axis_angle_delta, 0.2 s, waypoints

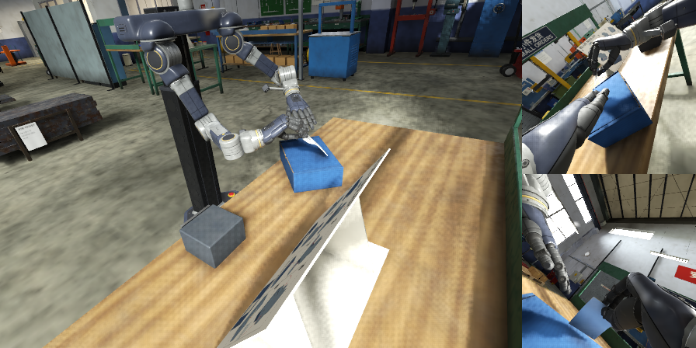R 617 -160 159, 69 56 -46, 30 37 88, 0, tips 16 41 124, 21 52 125, 4 52 125, -12 49 121, -28 49 109. L 518 -9 97, 14 -14 -98, -69 70 -19, 30, tips 55 -104 74, 27 -143 97, 4 -153 102, -18 -145 98, -39 -121 88. Base. Camera 965 -902 521, -49 69 -53, 84 54 -8

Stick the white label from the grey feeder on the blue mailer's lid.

right position: -1.0 -0.6 -3.9; rotation: -0.47 0.88 -0.07 2.6; gripper: 0.1; thumb: 0.2 0.9 -0.3; index: -0.1 -0.6 -0.3; middle: 0.0 -0.3 -0.1; ring: 0.0 0.0 0.0; little: 0.0 0.0 0.0
left position: 0.0 0.0 -0.1; rotation: -0.27 0.75 0.61 0.7; gripper: 2.9; thumb: 0.1 0.0 0.0; index: 0.0 0.0 0.0; middle: 0.0 0.0 0.0; ring: 0.0 0.0 0.0; little: -0.1 -0.2 -0.3
base: 0.0 0.0 0.0
